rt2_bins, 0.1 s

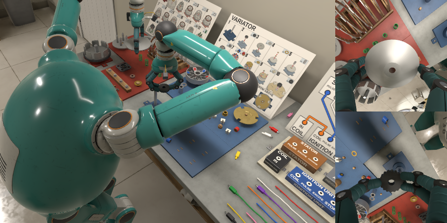R 350 -38 992, -1 -1 -100, -84 54 0, 34, tips 0 -27 129, 12 24 131, -12 25 131. L 417 245 1030, 0 1 -100, -62 -78 -1, 104, tips 0 64 145, 12 -58 147, -12 -57 147. Base. Camera -118 -645 1644, 44 55 -71, 80 -60 4

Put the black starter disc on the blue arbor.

0 125 135 125 128 128 139 216 128 128 128 128 128 128 128 128 128 128 128 128 128 128 128 74 128 128 128 128 128 128 128 128 128 128 128 128
